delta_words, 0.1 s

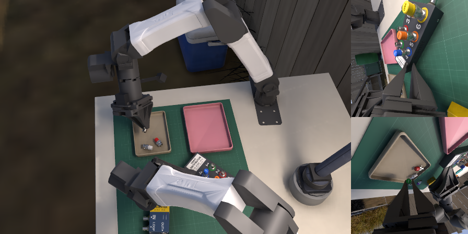R -87 849 553, 10 79 -61, 88 -36 -32, 13. L 41 865 406, 36 63 69, -29 77 -56, 15. Camera 1719, 0 83 56, 100 0 0

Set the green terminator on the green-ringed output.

R right 16 up 11 near 11 tipaway 6 cw 13 tipright 14 close 10 L right 0 tipaway 0 close 1
